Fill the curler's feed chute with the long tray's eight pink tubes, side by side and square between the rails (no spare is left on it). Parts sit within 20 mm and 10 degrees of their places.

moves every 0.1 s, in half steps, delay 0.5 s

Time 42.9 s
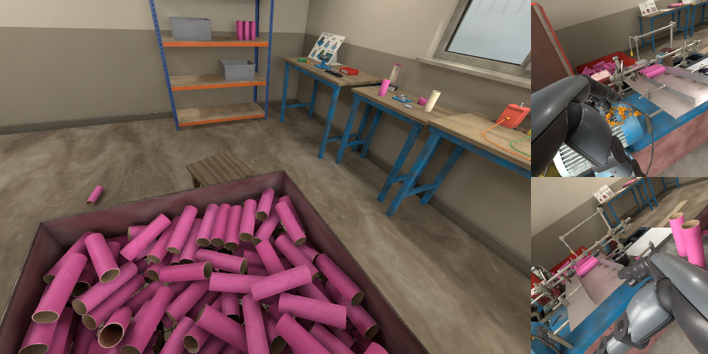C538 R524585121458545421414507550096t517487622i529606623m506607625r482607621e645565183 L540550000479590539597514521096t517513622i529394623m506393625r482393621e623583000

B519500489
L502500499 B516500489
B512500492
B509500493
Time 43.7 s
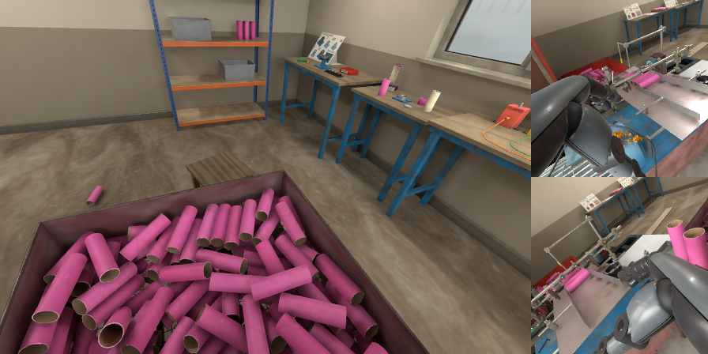C538 R507585122450545426419507559096t517487622i529606623m506607625r482607621e635565173 L511551000483590540598514512096t517513622i529394623m506393625r482393621e596583000

B500500498
B501500493
B501500486
B501500478
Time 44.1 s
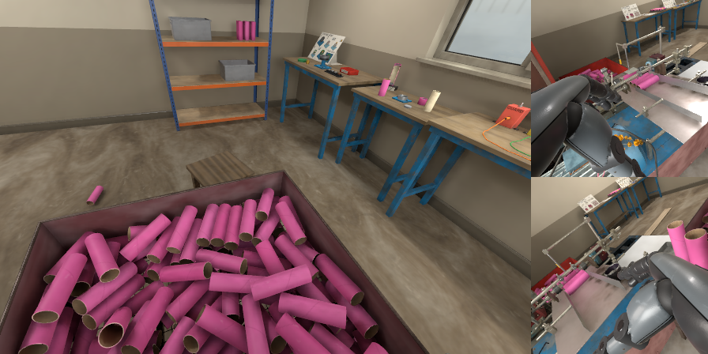C538 R506585122450545426420507559096t517487622i529606623m506607625r482607621e634565172 L509551000483590541598514511096t517513622i529394623m506393625r482393621e594583000

R501500502 L499500503 B502500472
B502500466
B502500461
B503500455
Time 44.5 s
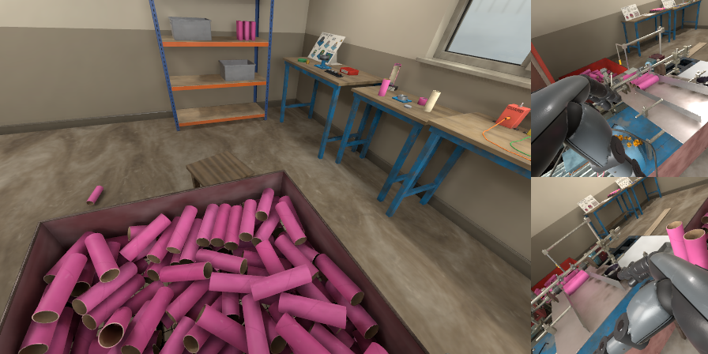C538 R506585124449545427420507560096t517487622i529606623m506607625r482607621e635565172 L508551000483590541599514510096t517513622i529394623m506393625r482393621e593583000

R501500502 L501498502 B504500449
B504500445
B504500440
B504500435
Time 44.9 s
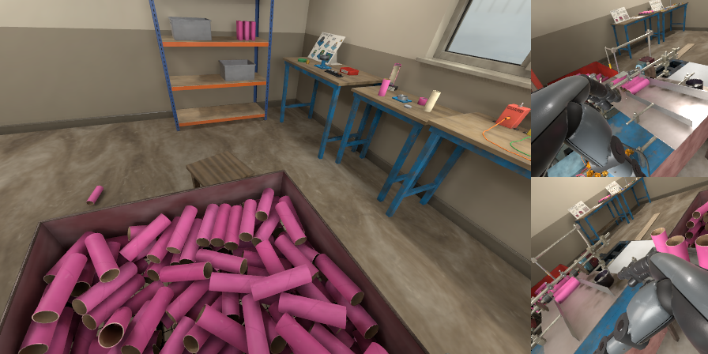C538 R510585134443545432426507567096t517487622i529606623m506607625r482607621e643565170 L500551010487590542599514501096t517513622i529394623m506393625r482393621e583583000

L500500500 B504500431
B505500428
L501500502 B505500424
R501500502 B505500421
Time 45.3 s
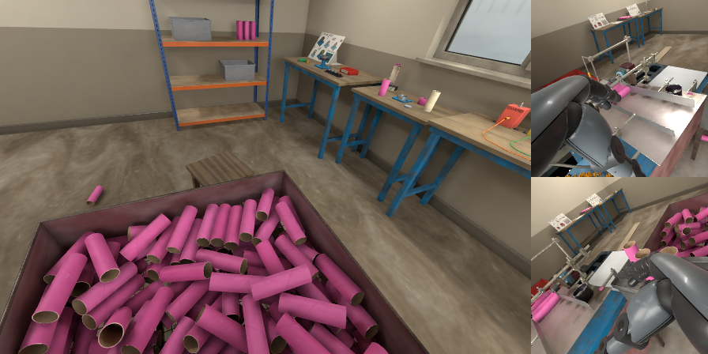C538 R517585151433545441437507578096t517487622i529606623m506607625r482607621e655565165 L488551030494590544598514485096t517513622i529394623m506393625r482393621e567583004

B505499418
B506499416
B506499415
L498500501 B506499415
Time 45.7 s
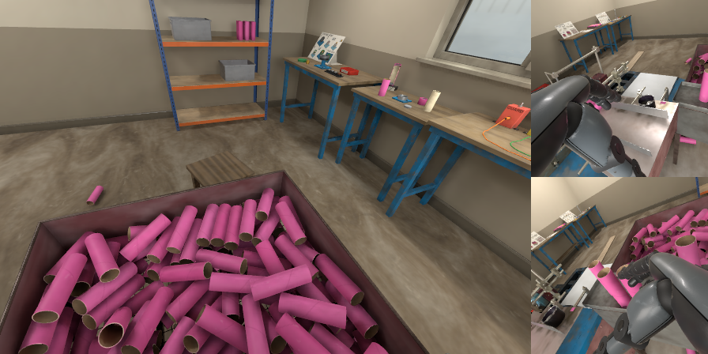C538 R531585171422545457455507589096t517487622i529606623m506607625r482607621e669565156 L478550059503590544593514465096t517513622i529394623m506393625r482393621e549583017

B505499414
B505499414
B506499415
B506499417
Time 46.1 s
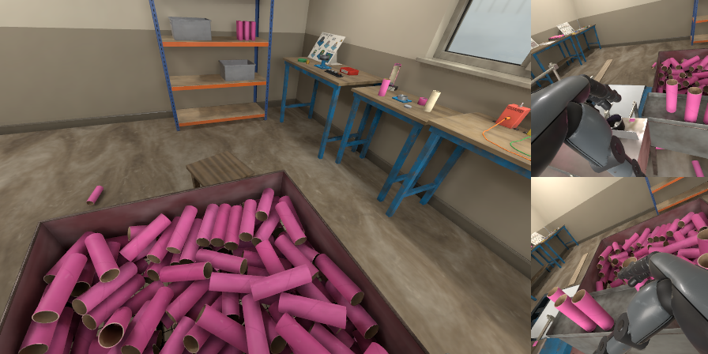C538 R556585193413545480481507598096t517487622i529606623m506607625r482607621e683565142 L473551100515590541580514441096t517513622i529394623m506393625r482393621e532583037

B505499418
B505499420
B505499423
B505499427
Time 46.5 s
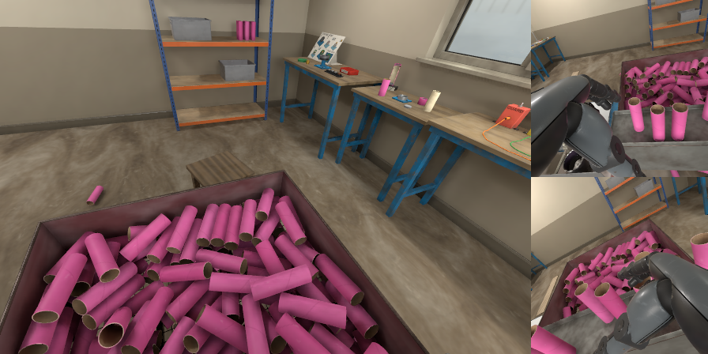C538 R580585204411545500504507600096t517487622i529606623m506607625r482607621e694565124 L478551132524590537564514425096t517513622i529394623m506393625r482393621e520583062

B504499430
B504499433
B504499438
B504499443
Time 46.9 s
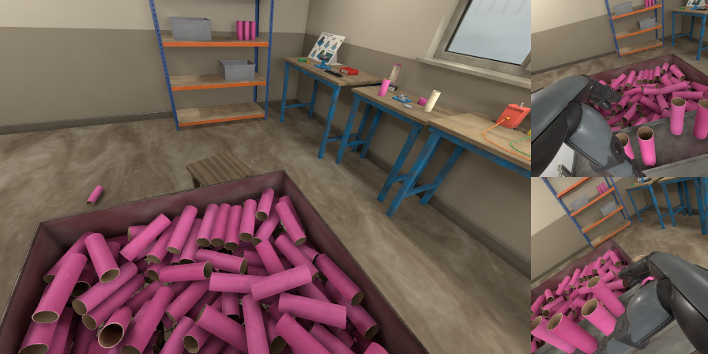C538 R608585211413545522528507596096t517487622i529606623m506607625r482607621e699565106 L492551166532590530544514411096t517513622i529394623m506393625r482393621e515583087

R498500501 L499500498 B503499448
B503499453
B502499459
B502499465
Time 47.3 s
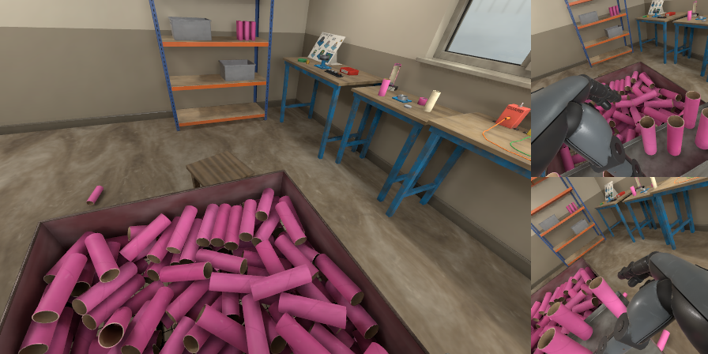C538 R632585211420545539547507588096t517487622i529606623m506607625r482607621e699565089 L509551191538590522524514404096t517513622i529394623m506393625r482393621e516583108

B502499471
B501499477
R498500501 L497500499 B500499484
R497498499 B500499490
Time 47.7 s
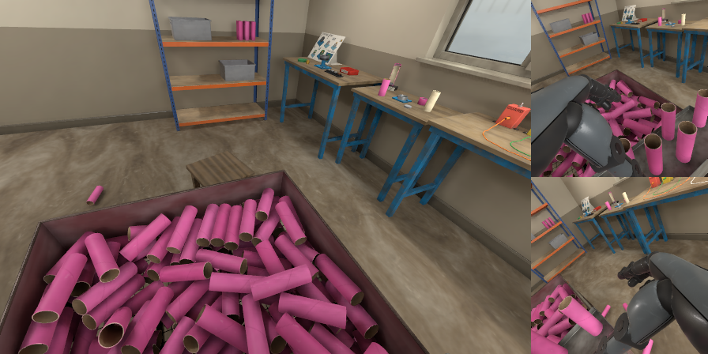C538 R650585208427545551560507579096t517487622i529606623m506607625r482607621e697565078 L525551207541590516509514401096t517513622i529394623m506393625r482393621e519583123

R497498499
hold
hold
hold
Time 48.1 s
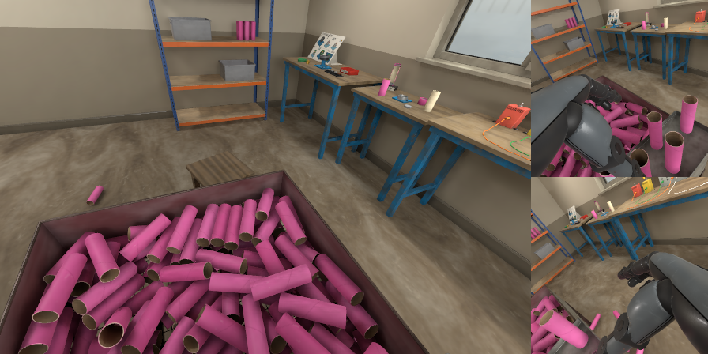C538 R659585205431545557566507574096t517487622i529606623m506607625r482607621e696565073 L535551214542590513501514401096t517513622i529394623m506393625r482393621e521583130

B500500500
R500504500 L500504500
R500514500e500514500 L500514500e500514500
R500528500e500530500 L500528500e501530502
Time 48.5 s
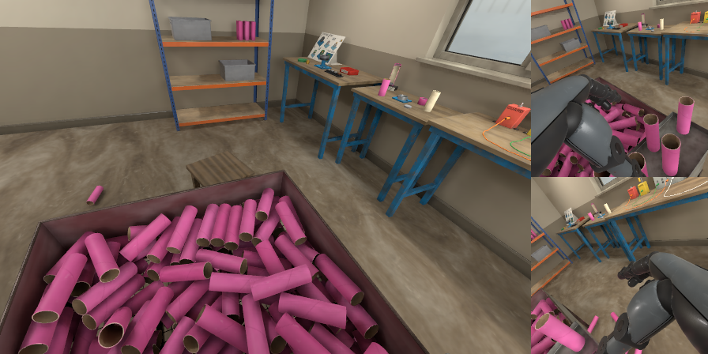C538 R660585205432545558567507574096t517487622i529606623m506607625r482607621e696565072 L536551215542590513500514401096t517513622i529394623m506393625r482393621e521583130

R500542500e500540500 L500542500e500542500
R500552500e500542500 L500550500e502546495
R500550500e500542500 L500550500e501546493
R500542500e500540500 L500544500e501542497
R500540500e500540500 L500540500e500540500
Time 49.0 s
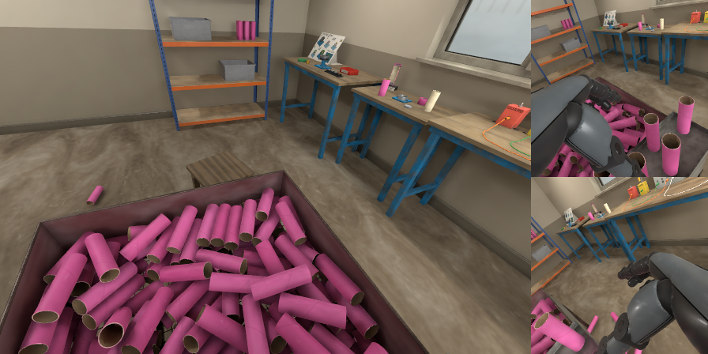C538 R660588204432545558567507574096t517487622i529606623m506607625r482607621e696568072 L536553214542590513500514401096t517513622i529394623m506393625r482393621e522586130

R500540500e500540500 L500540500e500540500
R500538500e500540500 L500540500e500540500
R500536500e500540500 L500538500e498540501
R500538500e500540500 L500538500e499540503
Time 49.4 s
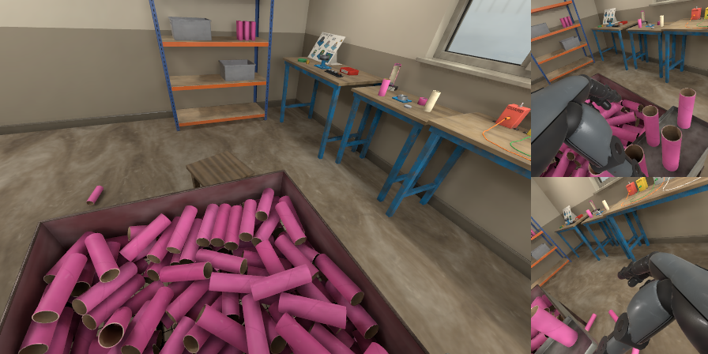C538 R660598204432545558567508574096t517487622i529606623m506607625r482607621e696577072 L536563215542590513500514401096t517513622i529394623m506393625r482393621e522596129

R500540500e500540500 L500538500e501540502
R500540500e500540500 L500540500e500540500
R500534500e500540500 L500534500e499538503
R500522500e500536500 L499522498e497530508
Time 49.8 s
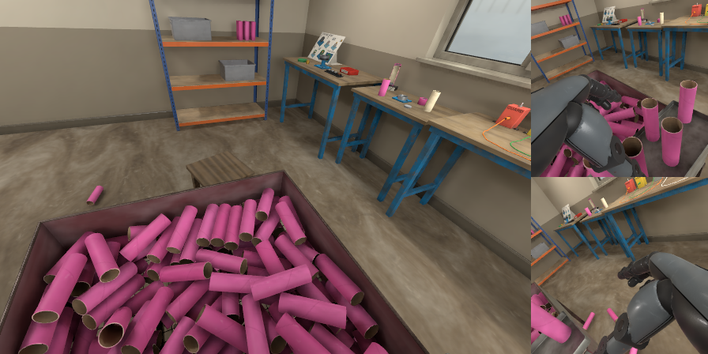C538 R660607205432545558567507574096t517487622i529606623m506607625r482607621e696586072 L536572215542590513500514401096t517513622i529394623m506393625r482393621e522604129

hold
L500500500
hold
hold
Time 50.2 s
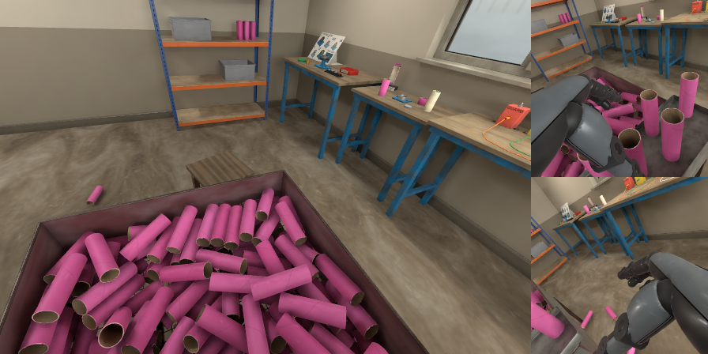C538 R660616205432545558567507574096t517487622i529606623m506607625r482607621e696595072 L536581215542590513500514401096t517513622i529394623m506393625r482393621e522613130

hold
L480502494503494497500t500497501i500503501m500504500r500504500
L457502487505486491500t500491502i499509501m500509500r501510500
L436502479509478485500t500489501i499511501m500512500r501512500
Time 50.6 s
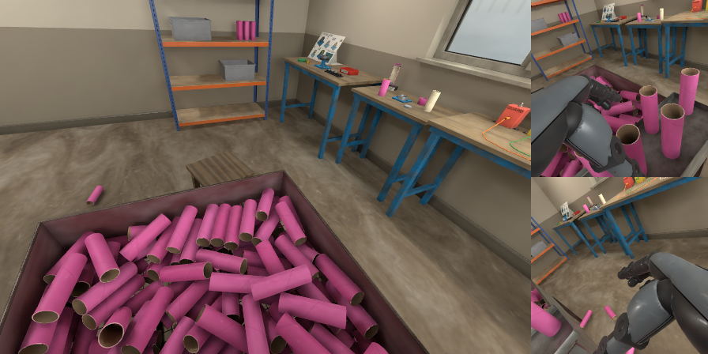C538 R660617205432545558567507574096t517487622i529606623m506607625r482607621e696597072 L536582214542590513500514401096t517513622i529394623m506393625r482393621e521614130

L422502474510474482500t500493501i499505500m500511500r501510500
L414504471511472482500t500496500i500504500m500505500
L413504467511472482500t500499500i500501500m500500501
L414506464511472482500t500491501i500506501m500501500r500501500
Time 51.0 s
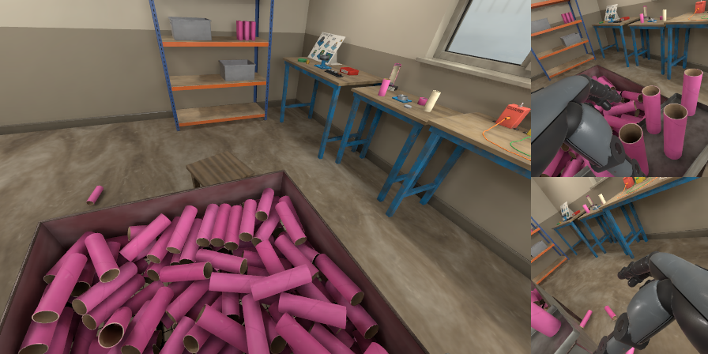C538 R660617205432545558567507574096t517487622i529606623m506607625r482607621e696597072 L532582213544588516506515401096t517510623i529398625m506397625r482398621e521616128

L414504464511470482500t500499500i500502500
L415504462511470482500t500495500i500503500e517516479
L416504459511472480500t500487500i500507500m500504500
L418504458511472480500t499500500i500500499m500501500
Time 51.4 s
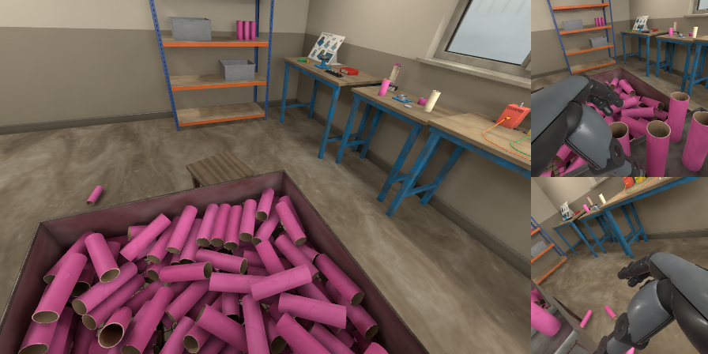C538 R660617205432545558567507574096t517487622i529606623m506607625r482607621e696597072 L514583208551579533528521406079t517501624i528406625m506406625r483407621e522621120

L417504456511470482500i500498500e500510467
L418506454511470482500t500508499e494510457
L419504451511470482500i500498500m500499500e499508468
L421502450511472482500
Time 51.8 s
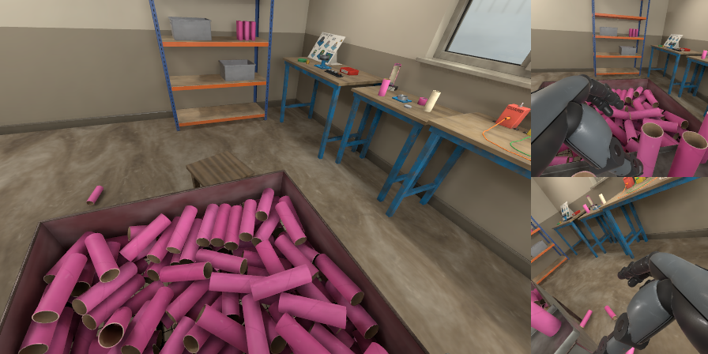C538 R660617205432545558567507574096t517487622i529606623m506607625r482607621e696597072 L495583200553568551550523417069t517494624i527410625m506408625r483408621e525624115

L422504449511472482500
L423504447511470482500
L424504444511470480500
L426504443511470480500
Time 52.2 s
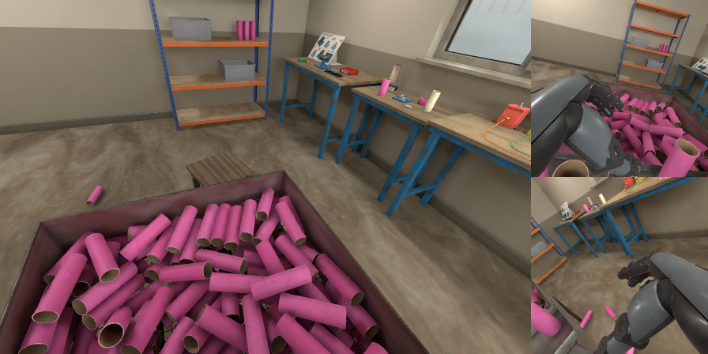C538 R660617204432545558567507574096t517487622i529606623m506607625r482607621e696597072 L477583191549555567570521432073t517498624i528408625m506409625r483408621e525626108

L428504442511470482500
L433506443511472482500
L436510445511472482500
L448524458509476485500
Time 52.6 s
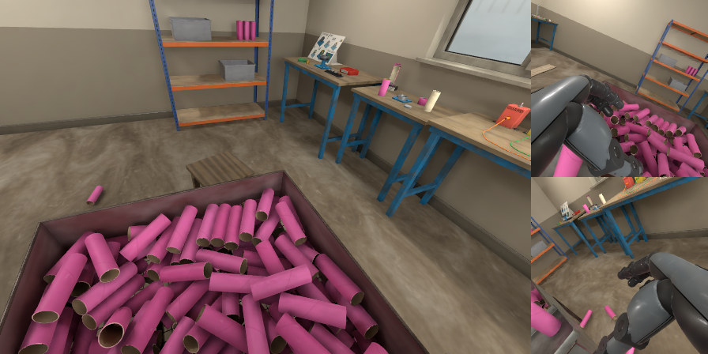C538 R660617205432545558567507574096t517487622i529606623m506607625r482607621e696597072 L460584180540543581586514450074t517498623i528408625m506408625r483408621e526627106

L464542474507482490500
L482564495504490494500e534510507
L497582512
L503590521
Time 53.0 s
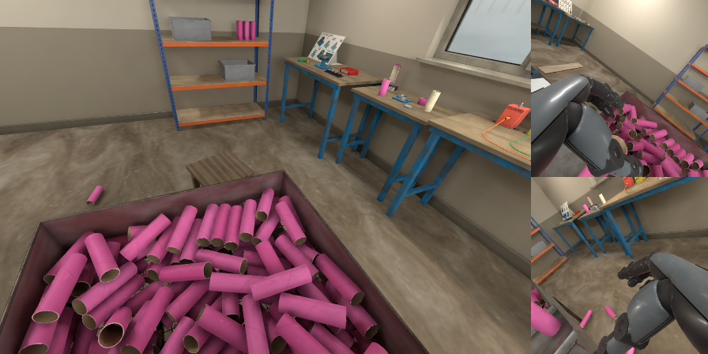C538 R660617205432545558567507574096t517487622i529606623m506607625r482607621e696597072 L444585169527530591595504471074t517499623i528408625m506408625r483408621e526627105

L505592522
L505588522
L505582522
L505562515
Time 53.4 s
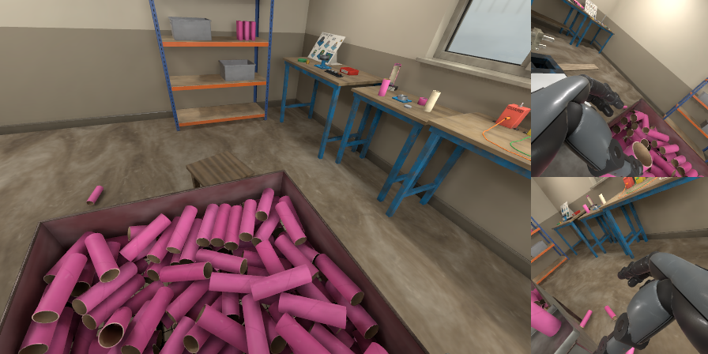C538 R660617205432545558567507574096t517487622i529606623m506607625r482607621e696597072 L439597167521526594598500479074t517499623i528408625m506408625r483408621e532629106

L502540510
L500520504
L501506502
hold
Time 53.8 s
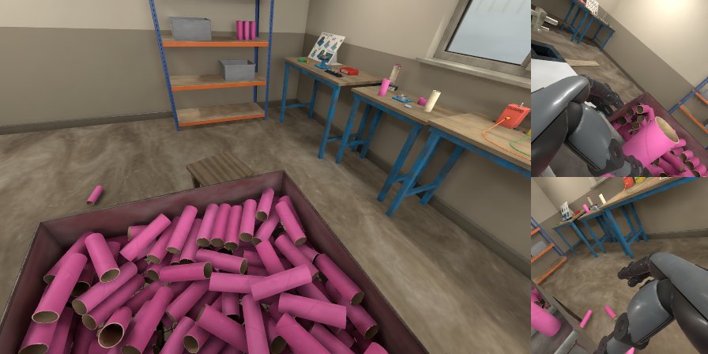C538 R660617205432545558567507574096t517487622i529606623m506607625r482607621e696597072 L440616172521526594598500479074t517499623i528408625m506408625r483408621e539631105

hold
L506502517
L510506537
L511508550
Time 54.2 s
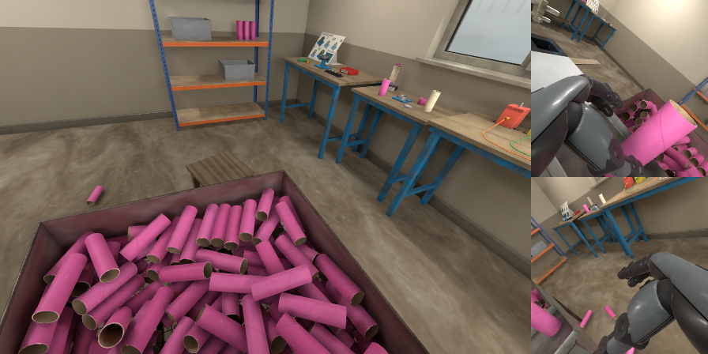C538 R660617205432545558567507574096t517487622i529606623m506607625r482607621e696597072 L440622173521526594598500479074t517499623i528408625m506408625r483408621e540631105

L510510552
L511512550e503500503
L509512544t500496500i500503500m500503500r500503500e497502488
L506510532t500491500i499509500m500508500r501508500e496502486
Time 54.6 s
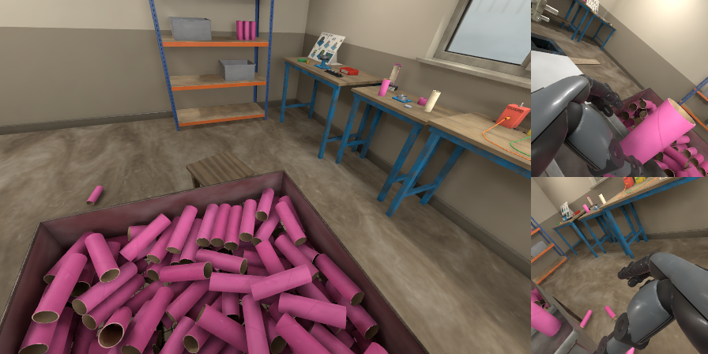C538 R660617204432545558567507574096t517487622i529606623m506607625r482607621e696597072 L441622177521526594598500479074t517499623i528408625m506408625r483408621e541631107

L505506522t500487500i499512500m500512500r501512500e497502493
L503504512t500493500i499507500m500508500r501508500e500502496
Lt500495500i500502500m500501500r501506500
Lt500490500i500505500m500502500r500504500
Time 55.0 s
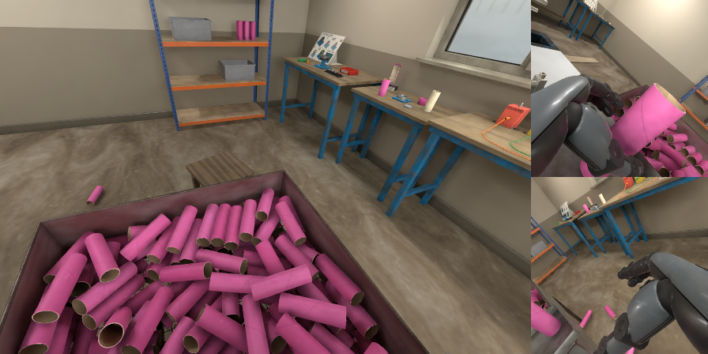C538 R660617205432545558567507574096t517487622i529606623m506607625r482607621e696597072 L444625187521526594598500479073t517498623i528409625m506409625r483408621e541630108

Lt500490499r500504500
Lt501487498i499508499m500504499r500502500
Lt501487498m500504499r500503500
Lt501485498i499510499m500506499
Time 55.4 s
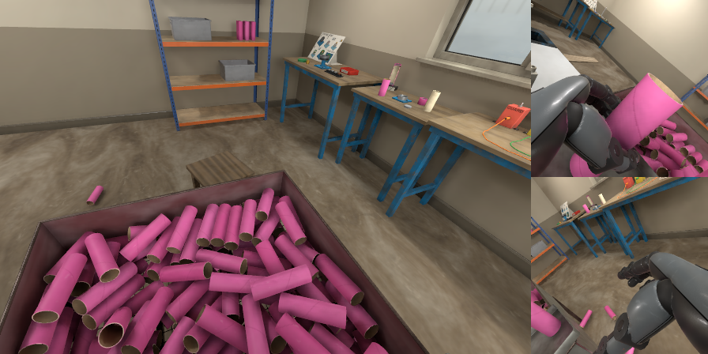C538 R660617205432545558567507574096t517487622i529606623m506607625r482607621e696597072 L444626190521526594598500479052t517487623i527419625m506418625r484419621e541631107

Lm500506499
hold
Lr500503499
L499496498
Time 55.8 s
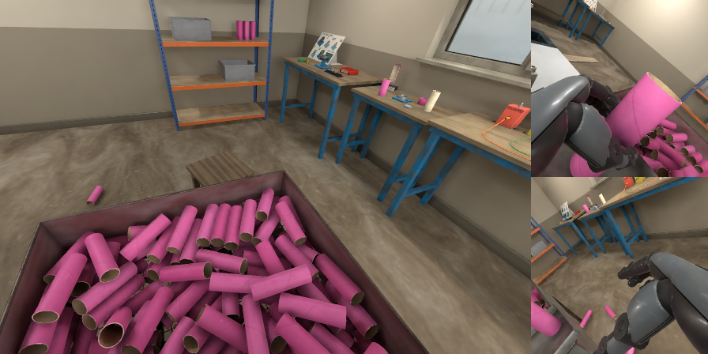C538 R660617205432545558567507574096t517487622i529606623m506607625r482607621e696597072 L444626190521526594598500479046t517483623i526421625m506420624r485421621e541631107

L499480494e493500485
L496460486498498501500e482502469
L488440473494496501500e464502450
L479428459489496500500e447496432
L470426443481494502500e437488434
L463432431474490501500e440482455
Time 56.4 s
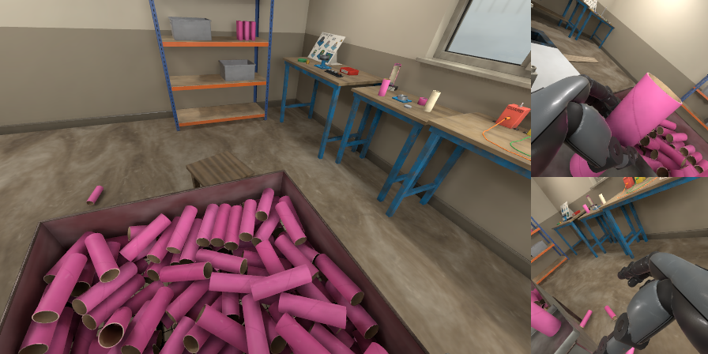C538 R660617205432545558567507574096t517487622i529606623m506607625r482607621e696597072 L444625190521526594598500479045t517483624i526422625m506421624r485421621e540631106

L458434427471488500500e439478471
L455434424470486501500
L451442421468486501500
L451452419466486502500
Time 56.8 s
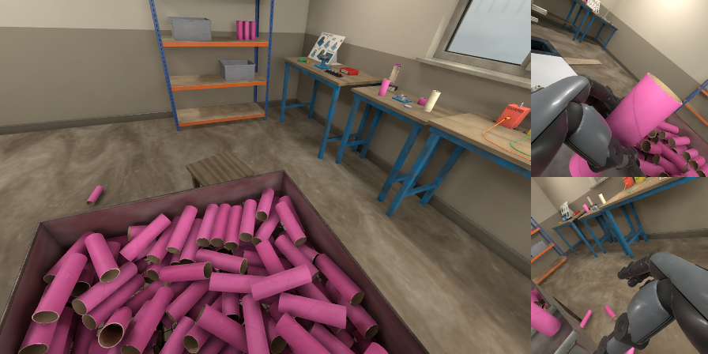C538 R660617205432545558567507574096t517487622i529606623m506607625r482607621e696597072 L441612183518532593598499482045t517483624i526422625m506421624r485421621e530630094

L450472417466486502500
L450490417466486502500
L449506416465486500500
L449518416465486500500
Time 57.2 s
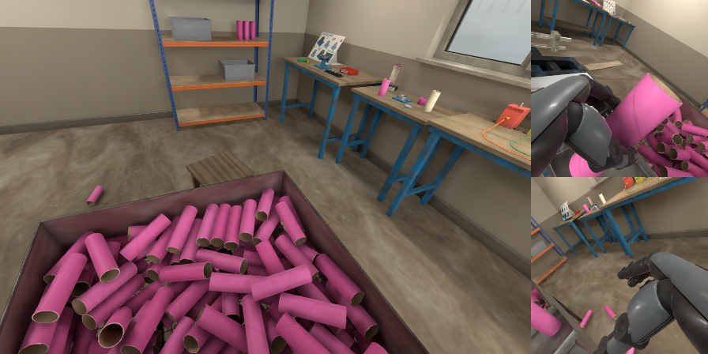C538 R660617205432545558567507574096t517487622i529606623m506607625r482607621e696597072 L431599167509552585600497492045t517483624i526422625m506421624r485422621e516624088

L449524416463486501500
L448526414463486501500
L449528416466486502500
L447530416466484502500
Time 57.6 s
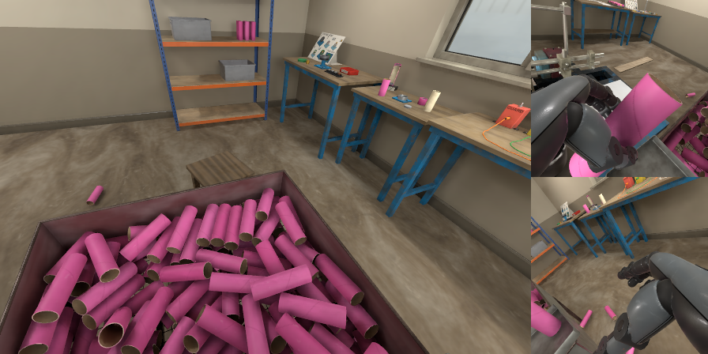C538 R660617205432545558567507574096t517487622i529606623m506607625r482607621e696597072 L420595148499572569600498503045t517483624i526422625m506421624r485422621e506616081

L448534418464484503500e484470470
L448536418464484503500e485470472
L450538417464486503500e486472478
L450540417465486500500e485474485
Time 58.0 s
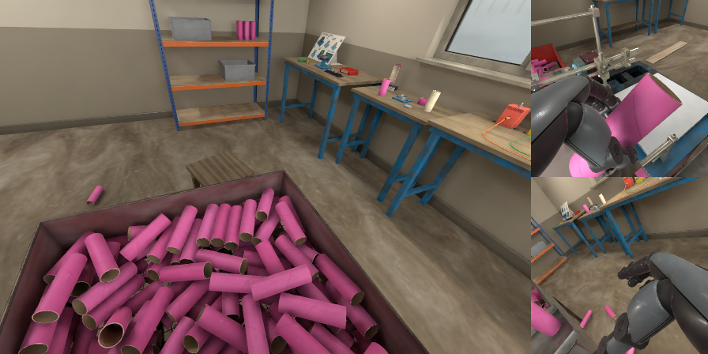C538 R660617205432545558567507574096t517487622i529606623m506607625r482607621e696597072 L408601129493588548599500514045t517483624i526422625m506421624r485422621e502610074

L448540418466484502500e482472490
L448540418466484502500
L448542418464486503500
L449544420466486502500
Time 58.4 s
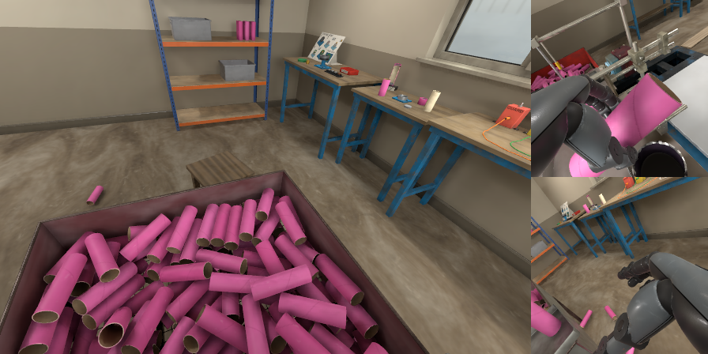C538 R660617205432545558567507574096t517487622i529606623m506607625r482607621e696597072 L396609110487597522597507525045t517483624i526422625m506421624r485422621e498604068

L451546425468486501500
L456546432470488502500
L468538449477492504500
L480526470486494502500
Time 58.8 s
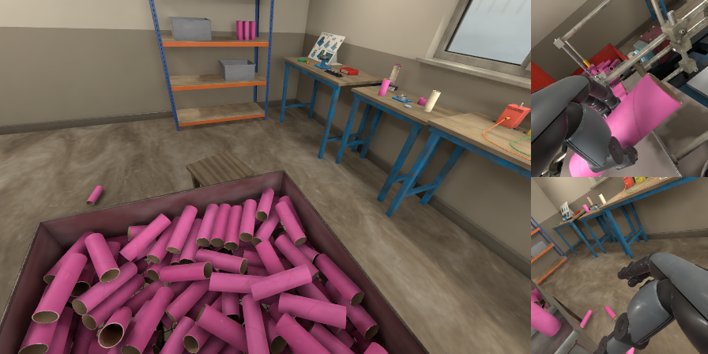C538 R660617205432545558567507574096t517487622i529606623m506607625r482607621e696597072 L384618091486599495593515532045t517483624i526422625m506421624r485422621e494598067

L490512487
hold
hold
hold
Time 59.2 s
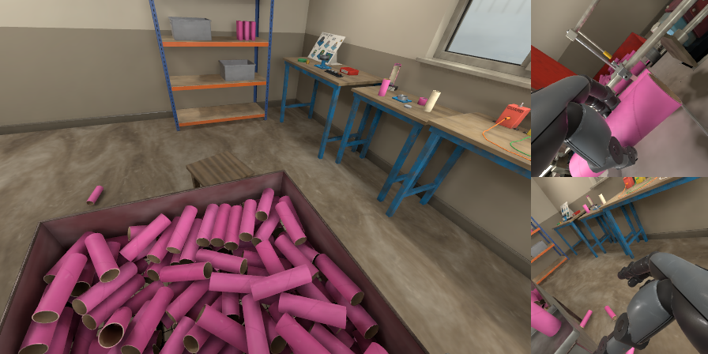C538 R660617205432545558567507574096t517487622i529606623m506607625r482607621e696597072 L374627075487595471590524536045t517483624i526422625m506421624r485422621e489593073

L498520501
L494540501503502501500
R500500500 L494556501504502500500
L497562499
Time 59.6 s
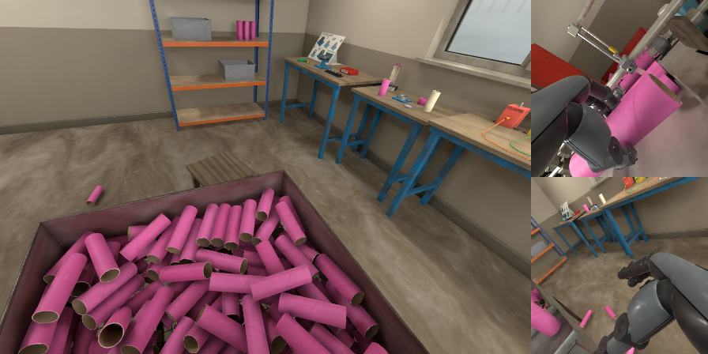C538 R660617205432545558567507574096t517487622i529606623m506607625r482607621e696597072 L372630072487593467589526537045t517483624i526422625m506421624r485422621e488592075

L500558500
L500548500500500500500t501488498i500506499m500503500r500501500
L500532500t500496500i500502500m500501500
L500520500t500501500i500499500m500499500r500499500
